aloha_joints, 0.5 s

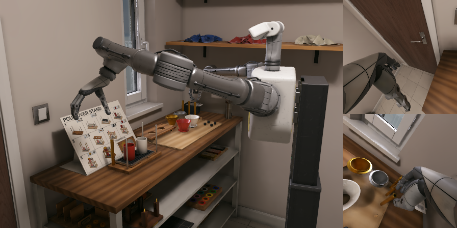R joints 28 87 -33 71 90 -47 3, 595 -770 1030, 0 0 -100, 98 -21 0, 26, tips 15 30 134, 25 72 136, 6 72 135, -11 44 71. L joints 98 78 -81 86 -107 87 -107, 676 407 1230, 0 0 -100, -71 -71 0, 104, tips 9 10 133, 25 -112 135, 7 -113 135, -11 -113 131. Torso joints 783. Base. Camera -7 1433 1564, 32 -91 -27, -94 -33 -1
[1.703, 1.353, -1.419, 1.493, -1.869, 1.510, -1.872, 1.00, 0.009, 0.010, 0.133, 0.025, -0.112, 0.135, 0.007, -0.113, 0.135, -0.011, -0.113, 0.131, 0.497, 1.526, -0.581, 1.241, 1.564, -0.817, 0.059, 0.25, 0.015, 0.030, 0.134, 0.025, 0.072, 0.136, 0.006, 0.072, 0.135, -0.011, 0.044, 0.071, 0.783, 0.000, 0.000, 0.000]

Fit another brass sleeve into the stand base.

[1.703, 1.352, -1.419, 1.493, -1.869, 1.510, -1.872, 1.00, 0.009, 0.010, 0.133, 0.025, -0.112, 0.135, 0.007, -0.113, 0.135, -0.011, -0.113, 0.131, 0.496, 1.499, -0.587, 1.223, 1.548, -0.803, 0.055, 0.25, 0.015, 0.029, 0.134, 0.025, 0.072, 0.136, 0.006, 0.072, 0.135, -0.011, 0.044, 0.071, 0.783, 0.000, 0.000, 0.000]
